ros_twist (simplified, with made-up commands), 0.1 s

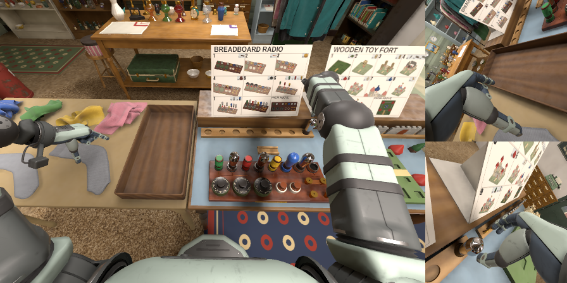R 653 -452 905, 0 0 -100, 25 -97 0, 51, tips 13 7 104, 20 71 105, 5 72 105, -8 34 55. L 402 387 975, 0 0 -100, -86 50 0, 61, tips 12 11 103, 13 -89 104, 5 -36 62, -9 -34 55. Base. Camera 128 13 1396, 59 0 -81, 2 -100 1

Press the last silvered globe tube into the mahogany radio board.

right_twist: {linear: {x: 0.000, y: 0.000, z: 0.000}, angular: {x: 0.00, y: 0.00, z: 0.00}}
right_gripper: {position: 0.052}
right_thumb: {thumb_x: 0.000, thumb_y: 0.000, thumb_z: 0.000}
right_index: {index_x: 0.000, index_y: 0.000, index_z: 0.000}
right_middle: {middle_x: 0.000, middle_y: 0.000, middle_z: 0.000}
right_ring: {ring_x: 0.000, ring_y: 0.000, ring_z: 0.000}
left_twist: {linear: {x: 0.000, y: 0.000, z: 0.000}, angular: {x: 0.00, y: 0.00, z: 0.00}}
left_gripper: {position: 0.061}
left_thumb: {thumb_x: 0.000, thumb_y: 0.000, thumb_z: 0.000}
left_index: {index_x: 0.000, index_y: 0.000, index_z: 0.000}
left_middle: {middle_x: 0.000, middle_y: 0.000, middle_z: 0.000}
left_ring: {ring_x: 0.000, ring_y: 0.000, ring_z: 0.000}
cmd_vel: {linear: {x: 0.000, y: 0.000}, angular: {z: 0.00}}
